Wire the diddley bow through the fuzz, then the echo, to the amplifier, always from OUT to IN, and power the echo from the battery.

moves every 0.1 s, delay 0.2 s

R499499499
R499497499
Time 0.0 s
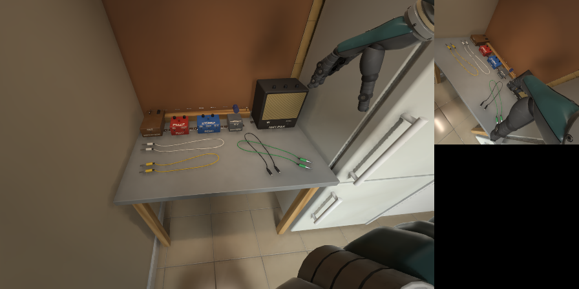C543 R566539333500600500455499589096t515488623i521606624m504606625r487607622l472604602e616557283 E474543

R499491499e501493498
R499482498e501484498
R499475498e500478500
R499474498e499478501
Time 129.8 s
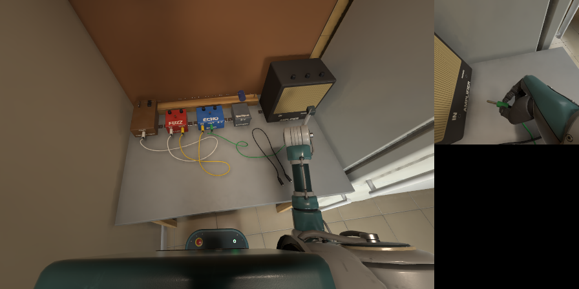C559 R585652352486574566591535479001t515535624i516558626m507545563r490543556l478542551e568631246 E499559

R497507521500484504500
R498507518500487503500
R499505512500491502500
R499502506500495501500
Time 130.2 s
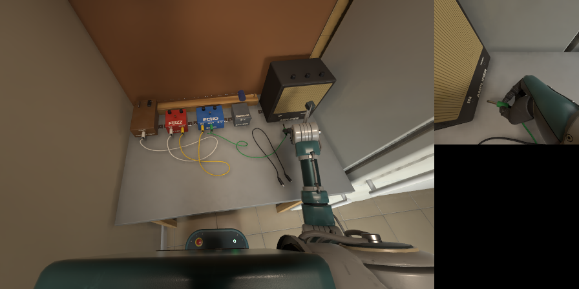C559 R583654361465572560591541504001t515536624i516558626m507545563r490543556l478542551e574628250 E499559

Rt502515495i503485494
Rt502509497i502490497m500500499
R499500499t501508498i501492498
hold
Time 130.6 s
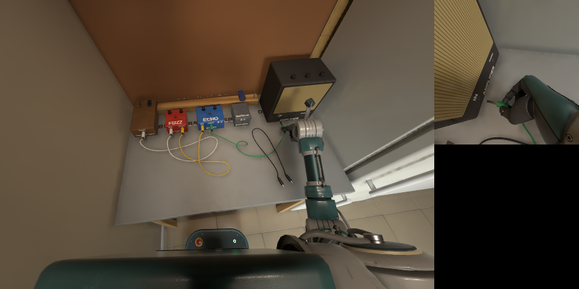C559 R582655365458571556590543512001t515536624i516558626m507545563r490543556l478542551e576627252 E499559

R499499502t501508498i501491497
R499498507m500500501
R498498510500501500500
R498498510
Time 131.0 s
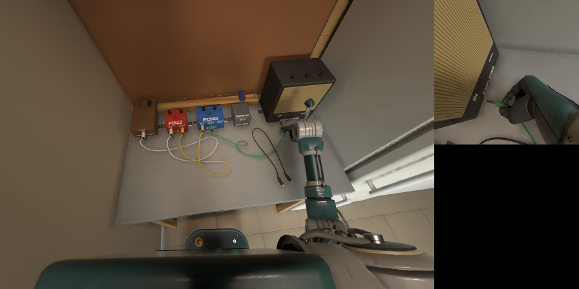C559 R582655365459571556590543512002t515535624i516558626m507545562r490543556l478542551e576627253 E499559

R498499508
R498499506
R498499505
R499498505
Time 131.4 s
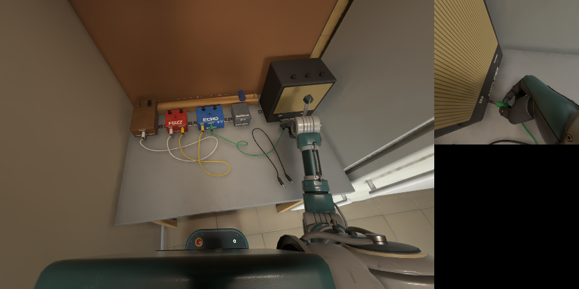C559 R582655369459571557590543511002t515535624i516558626m507545563r490543556l478542551e575626257 E499559

R499499504
hold
hold
hold
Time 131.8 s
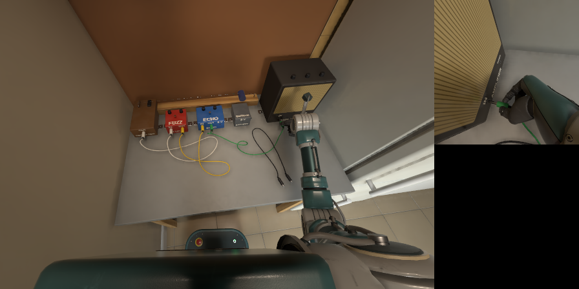C559 R582655372459571557590543511002t515535624i516558626m507545563r490543556l478542551e574626259 E499559

R499499501t501513495i502487495
R498498504t502516494i503484494
R498498505t502517494i503483494
R498499505
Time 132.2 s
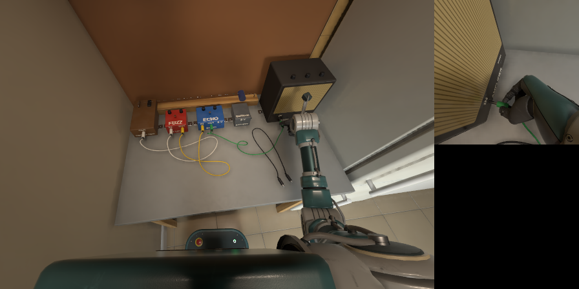C559 R581655372459571557590543511001t515536624i516558626m507545563r490543556l478542551e574626259 E499559

R498499505
R498498506t503519492i504479491
R498498505t504523491i505475489
Rt505524489i502476488
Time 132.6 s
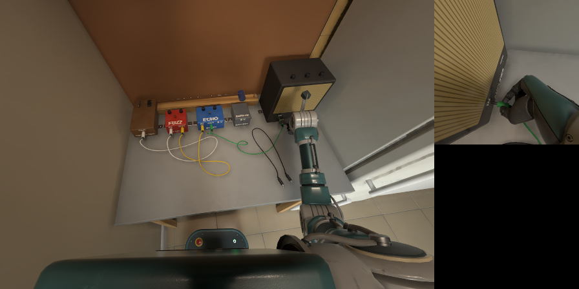C559 R581655374459572557590543511000t514536624i516558626m507545563r490543556l478542551e573625262 E499559

R498502500t503513495i499486493
Rt503508497i501491496m500500502r499500502l500499501
Rt503500501i500499500m499499510r500497509l501497508
Rm499499509l501498507
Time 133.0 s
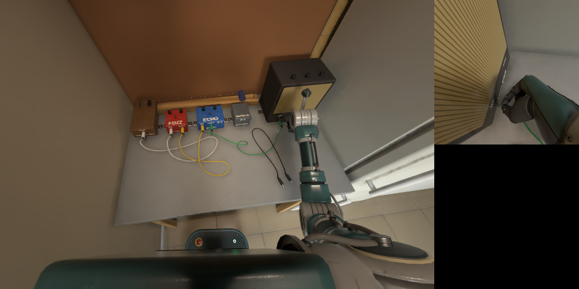C559 R581654376459571557590543511000t513542622i517550623m507545563r490543556l478542551e573625263 E499559

Rm500499505r500500502l500500502
R498500499500500500500t502499500i500500499m500500501r500500501l500500501
R500498499t501496501i499504500m500500502r500500502l500500502
R500498499t501489502i498512501r500499503
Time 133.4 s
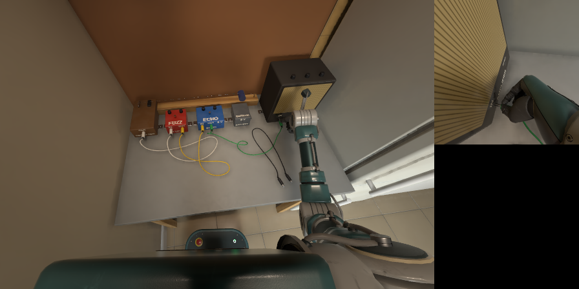C559 R581654376459571557590543511000t513541623i517552624m506544572r490541563l478540557e573625263 E499559

R500498499t501488501m500500502r500500502
Ri499508501
Rt500497500
hold
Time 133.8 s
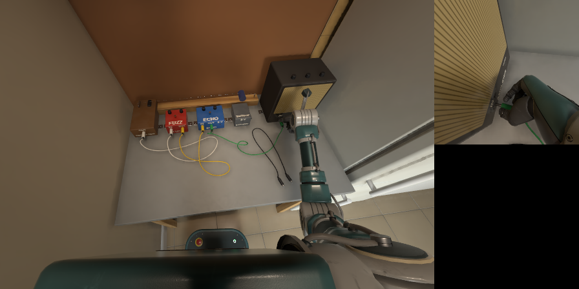C559 R582654376459571557590543511008t515530624i515563625m506544574r490540566l479539559e573625263 E499559

R499499498
R499500491
R499502484
R499505482500499500500e506503483
R499507484
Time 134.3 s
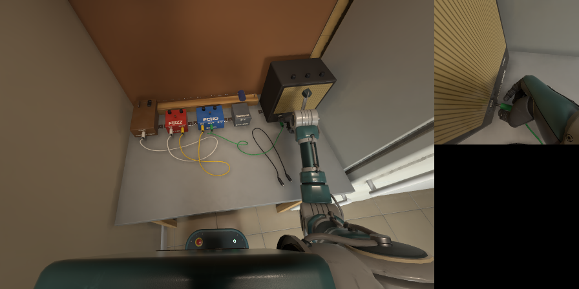C559 R582654374459571557590543511010t515529624i515564625m506544575r490540566l479540559e574625262 E499559

R500505490
hold
R499499499
hold
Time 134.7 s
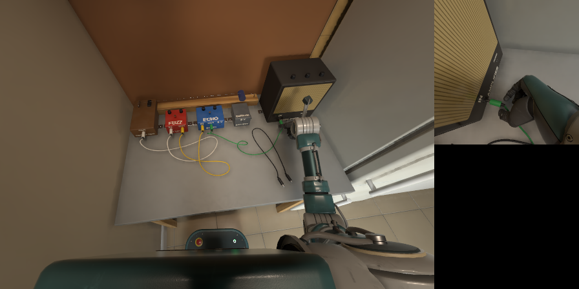C559 R582656369459571557590543512010t515529624i515564625m506544575r490540566l479540559e575626256 E499559

R499500499t500504500i500497500
Rt500506500i500495500
Ri500495500
Rt500505500i501495500
Rt500504500i501495500
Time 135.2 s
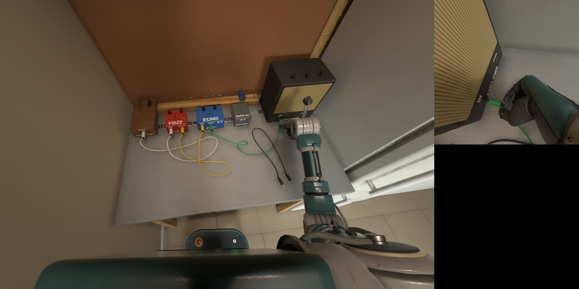C559 R582656368459571557590543512006t515532624i515562626m506544574r490540566l479540559e575626256 E499559

Rt500505500i501495500
R499500500t500505500i500496500
Rt501506500i500499500
Rt501507499i500500499
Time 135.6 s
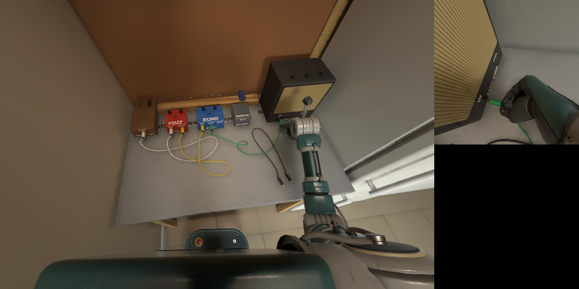C559 R582656368459571557590543512000t515536625i516557626m506544574r490540566l479540559e575626256 E499559

R499499501t501509499
Rt500507499i500497499
R498498503t502513495i503484495m500500498r500500499l500500499
R498498504t504524489i505473489m500500497r500500497l500500497
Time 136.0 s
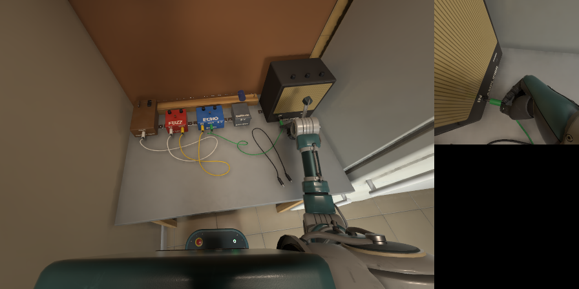C559 R582656369459571557590543512000t514540625i516559626m506544574r490540566l479540559e575626256 E499559

R497497506t506532483i507466483m500500497l501500497
R496497507t506531484m500500497r500500497
R496497508m500500497r500500497l501501498
R496496510m500500497l500500498
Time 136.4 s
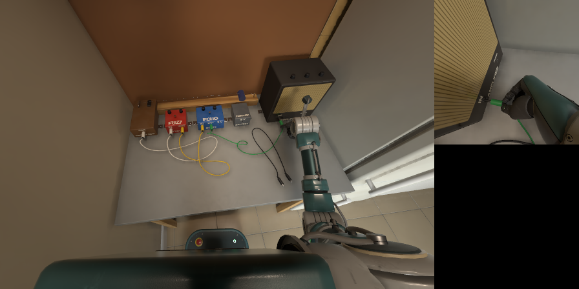C559 R582656370459572556590543511000t512542624i516557626m506544572r490540563l479540557e575626258 E499559

R495497511m500500497r500500497l500500498
R494497513m500500497l500500498
R494497515m500500497r500501497l500501498
R494496516
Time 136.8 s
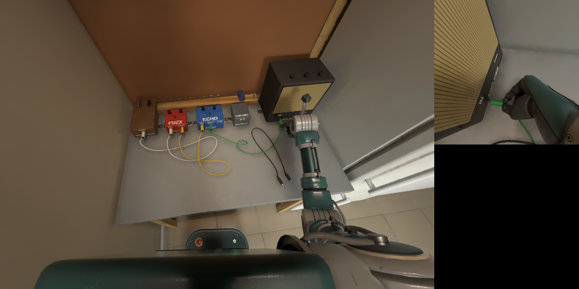C559 R581656371459572556590543510000t511542624i516557626m506544568r490540560l479540555e574626260 E499559

R493496516m500500497l500501498
Rr499501498
hold
hold
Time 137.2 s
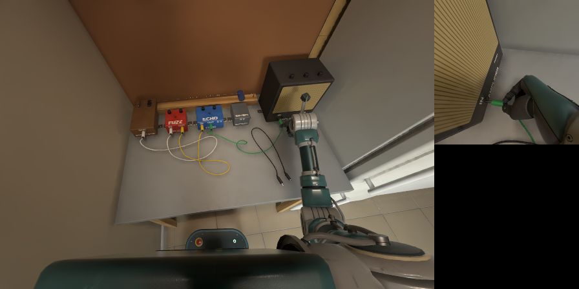C559 R581656372460573555590543509000t510542624i516557626m506544565r490541558l479541552e574626262 E499559

R495497510t508526487i506470485m500501500r500501500
R497498505t506511495i503484493m500500504r500499504l500500501
R499499501t505493499i500501498m500499509r500499508l501498506
R499499498t504487501i499508500m500500506r500499506l501498507
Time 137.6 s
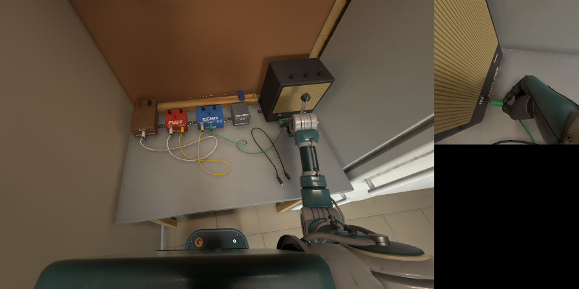C559 R582656372460573555590543509000t511542624i516557626m507545564r490542556l478541551e574626261 E499559

R499499498t504487501i499509500m500500503
Rt502489501i499508500m500500502r500500502l500500503
Rt501497500i500502500m500499503r500500502
Rt500501500m500500502r500500502
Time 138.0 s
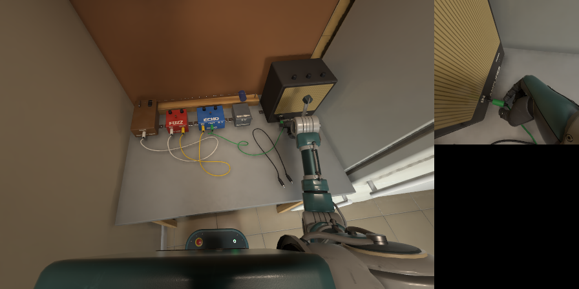C559 R582656369459571557590543511010t515529624i515565625m507544571r490541563l479539558e575626257 E499559

Rm500500502
Rt499501500i500499500
hold
R500500498
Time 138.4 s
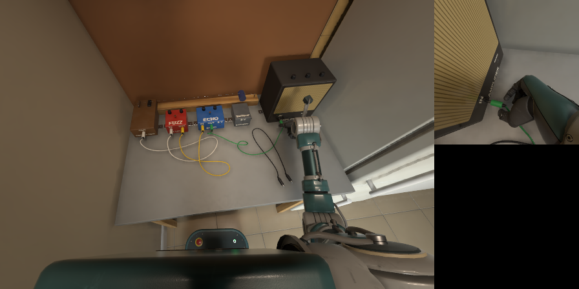C559 R582656369459571557590543512011t516528624i515566625m507543574r490541565l479539559e575626257 E499559

hold
hold
hold
R498500498t500503500i500497500
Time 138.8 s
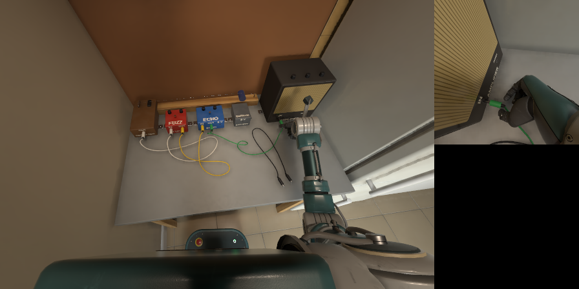C559 R582656369459571557590543512011t515529624i515565625m507543574r490541565l479539559e575626256 E499559

R497501496t500505500i500495500
Ri500495500
Rt500505500i500495500
Rt500504500i501495500
Rt500505500i501495500
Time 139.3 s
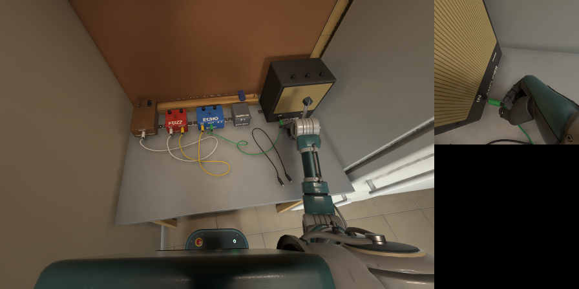C559 R582657368459571557590543512004t515533624i515561626m507543574r490541565l479539559e575627255 E499559

R499499500t500505500i501495500
Rt500506500i500497500
R499500501t501507499i500499499
Rt501508499
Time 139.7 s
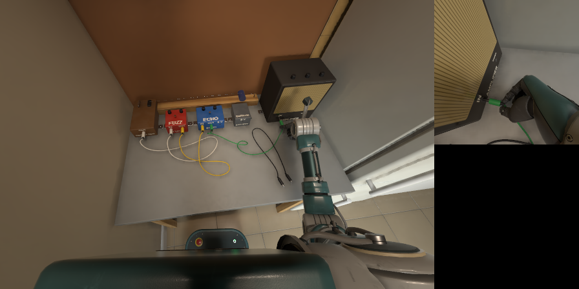C559 R582657368459571557590543511000t514536625i516556626m507543574r490541565l479539559e575627255 E499559

R498499503i501496499
R498497504t502514495i503484495m500500498r500500499l500500499
R498497506t504525489i505473489m500500497r500500497l500500497
R497497506t505532484i506466483m500500497l501500497
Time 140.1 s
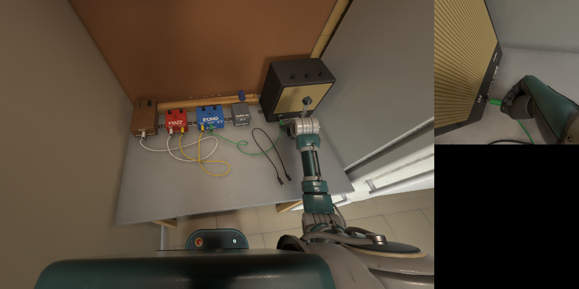C559 R582657369459571557590543511000t514540625i516558626m507543574r490541565l479539559e574627256 E499559

R496497507m500500497r500500497
R496496509501499500500m500500497r500500497l501501498
R496496511m500500497l501500498
R495496512m500500497r500500497l500500498
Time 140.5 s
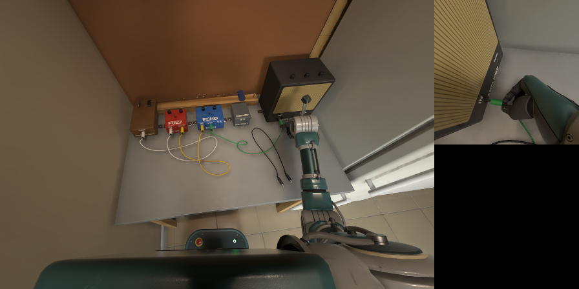C559 R581657370459572556590543511000t512542624i516556626m507544570r490540562l479539556e574626259 E499559

R495496514m500500497l500500498
R494495515m500500497r500501497l500500498
R494495515
Rm500500497l500501498
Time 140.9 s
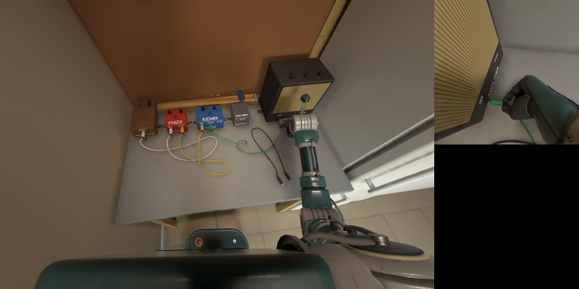C559 R581657372459573555590543510000t512543624i516557626m507544567r490540559l479540553e573626261 E499559

R495495515
Rm500501498r500501499
R495495514t507528486
R496496510t506519491i505476489m500500502r500500501l500500501e504498500
R498497504t504501498i501494496m500500504r500499506l500499503
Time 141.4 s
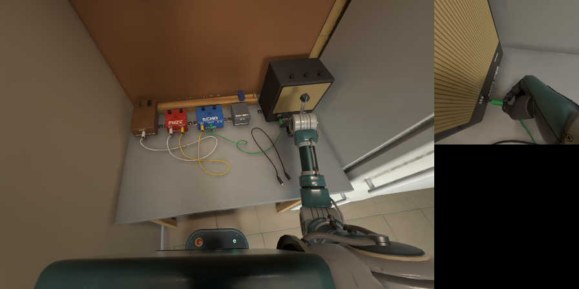C559 R581657372459573555590543510000t511543624i516557626m507544563r490542557l478541551e573626262 E499559

R499499500t504488501i500506499m499499509r500499505l501498507
R500499497t503486501i499508499l500499504
R500499497t503486501i499509500r500500502l500500502
Rt501493500m500500502r500500502l500500502
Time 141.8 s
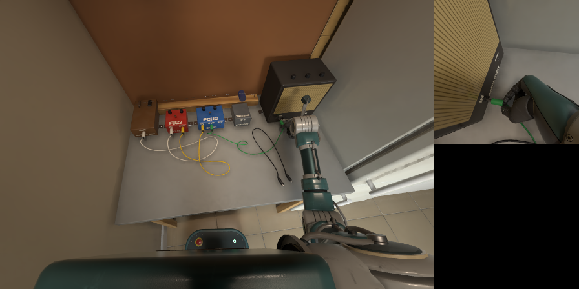C559 R581657370459572556590543511000t513536624i516559625m506544570r490541562l479539556e575626258 E499559

Rt500499500i500501500m500500502
Rr500500502
Rr500500502l500500501
hold
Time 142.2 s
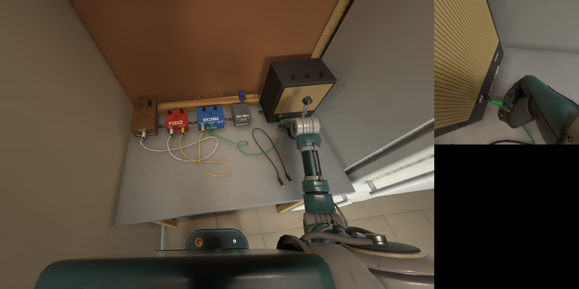C559 R582657369458571556590543512012t515527624i515566625m506544574r490541564l478539559e575626256 E499559

R499499498t500505500i500497500
R499498496
R499498495i500497500
R499498497t500504500i500497500
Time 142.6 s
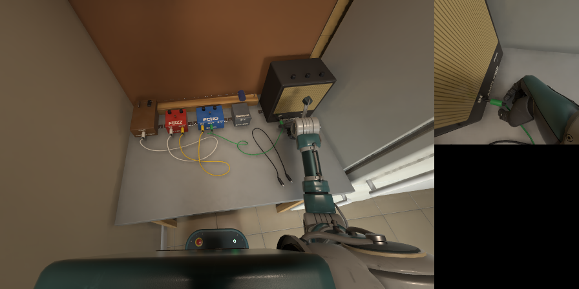C559 R582657369458571556590543512008t515530624i516564625m506543574r490541565l478539559e575626256 E499559

Rt500504500i500497500
Rt499504500i500496500
Rt499504500i500496500
R499499500t500504500i501496500
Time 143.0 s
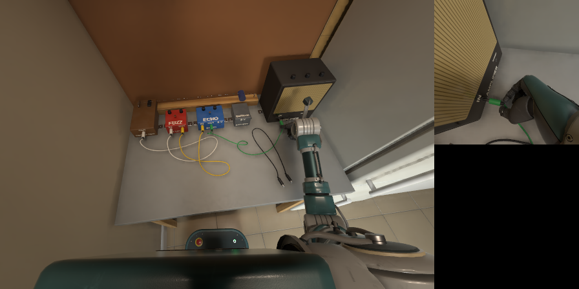C559 R582656368458571556590543512002t515535624i516560625m506544574r490541565l478539559e575626255 E499559

Rt500505500i500498500
R499499500t501506500i500501500
R499499502t501507500
R498498504t501507499
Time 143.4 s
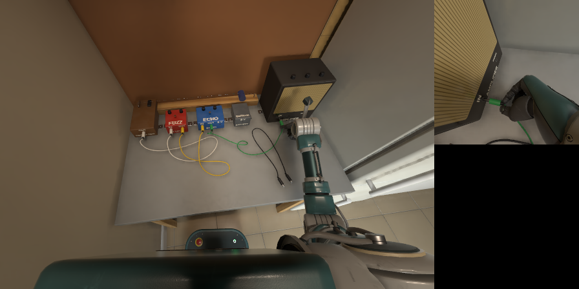C559 R582656368458571556590543512000t514538625i516558626m506544574r490541565l478539559e575626255 E499559

R497497505t500505499i500498500
R498497505t502514494i502486495m500500498r500500499l501500499
R498497506t505524489i505475490m500500497r500500497l501500497
R497497507t506532483i506468484m500500497
